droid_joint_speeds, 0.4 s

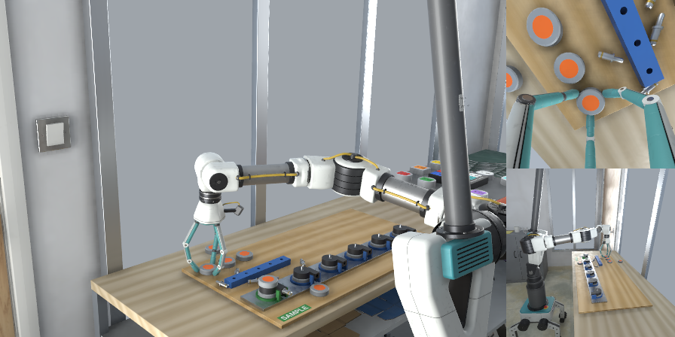R joints 111 -7 -93 61 97 -89 -57, 698 175 25, 5 1 -100, -58 81 -3, 47, tips 0 -30 199, 26 15 199, -26 14 200. Torso joints 195. Base. Camera -555 967 742, 77 -58 -28, -60 -80 1

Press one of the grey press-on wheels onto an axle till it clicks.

[0.15, 0.02, 0.07, 0.01, 0.10, -0.11, 0.00, 0.73, 0.000, 0.121, -0.053, -0.145, -0.083, -0.084, 0.143, -0.080, -0.085, -0.002, 0.000, 0.000, 0.000]
